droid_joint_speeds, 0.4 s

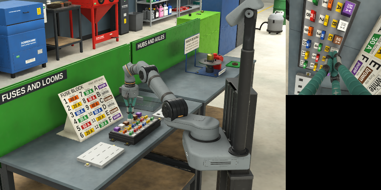R joints 30 35 61 47 -25 86 -26, 410 -530 899, 0 1 -100, 89 45 0, 2. Torso joints 748. Base. Camera 426 1731 1875, -4 -94 -35, -100 4 0

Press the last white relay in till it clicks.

[0.02, -0.02, 0.14, -0.04, 0.04, -0.10, 0.04, 1.00, -0.001, 0.000, 0.000, 0.000]
